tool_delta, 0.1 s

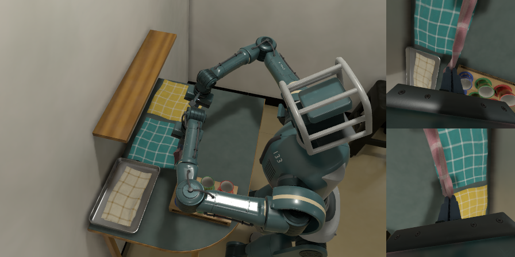R 21 1128 1003, -25 96 7, -94 -26 23, 2. L -26 1126 809, -26 96 7, 94 27 -23, 2. Base. Camera 2064, 2 78 62, 100 -2 0

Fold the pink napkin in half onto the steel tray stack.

R506517503493500500498 L494484502507500500498 B500500500
